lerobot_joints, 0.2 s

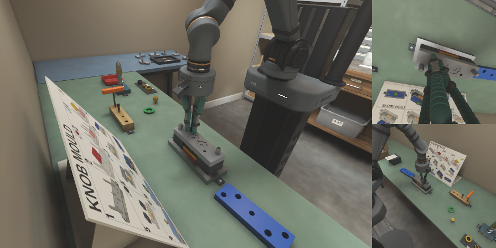R joints -31 45 26 123 -10 37 96, 492 9 906, 0 0 -100, -88 47 0, 11. Torso joints 761. Base. Camera 833 408 1266, -52 -66 -55, -81 58 7
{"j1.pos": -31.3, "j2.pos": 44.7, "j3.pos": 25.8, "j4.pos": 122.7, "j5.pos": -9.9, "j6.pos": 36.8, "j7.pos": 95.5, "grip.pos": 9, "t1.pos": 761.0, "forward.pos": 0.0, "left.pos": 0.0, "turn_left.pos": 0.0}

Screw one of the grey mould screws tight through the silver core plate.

{"j1.pos": -35.0, "j2.pos": 49.5, "j3.pos": 27.1, "j4.pos": 120.7, "j5.pos": -9.9, "j6.pos": 37.4, "j7.pos": 121.6, "grip.pos": 0, "t1.pos": 760.8, "forward.pos": 0.0, "left.pos": 0.0, "turn_left.pos": 0.0}
